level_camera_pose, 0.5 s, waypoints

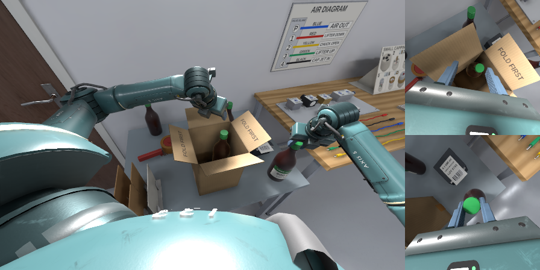R 360 428 361, 10 93 34, 96 0 -28, 33. L 49 341 440, 30 82 49, 85 0 -52, 63. Base. Head 29 46. Camera 691, 0 72 69, 100 0 0
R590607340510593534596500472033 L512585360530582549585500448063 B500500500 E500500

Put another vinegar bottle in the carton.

R584555341505593537598502481001 L469582386511587547598497481064
